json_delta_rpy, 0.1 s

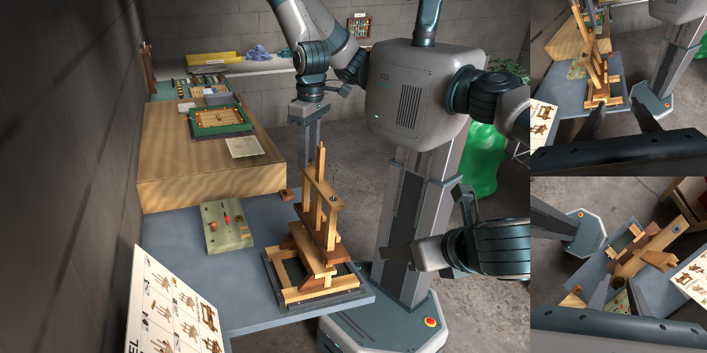R 492 8 327, 0 0 -100, 95 30 0, 37. L 531 335 268, -26 -70 -66, -94 35 0, 60. Base. Camera 1054 623 759, -49 -71 -50, -81 58 -3

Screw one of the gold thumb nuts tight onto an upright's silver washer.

{"right": {"position": {"x": -0.2, "y": -0.8, "z": -0.2}, "rotation": {"roll": 0.5, "pitch": 0.2, "yaw": 11.9}}, "left": {"position": {"x": 0.4, "y": -0.4, "z": -0.1}}}
